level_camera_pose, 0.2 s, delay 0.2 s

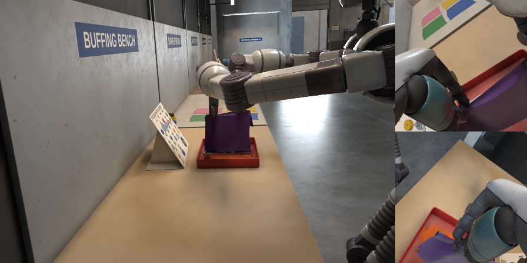R 210 332 1760, 1 100 1, -9 1 -100, 0, tips 22 51 151, 30 69 154, 6 67 153. L 65 353 1772, -1 100 0, -10 0 -100, 0, tips 21 -52 152, 30 -70 154, 6 -67 152. Base. Camera 586, -1 24 97, 100 5 0
R553583690501600501491501400000t500500500i500500500m500500500 L516588693499600500490500400000t500500500i500500500m500500500 B500500500

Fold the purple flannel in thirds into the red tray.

R553585690t502513495i500491497m500499499 L516590693t502488495i499509496m500501499
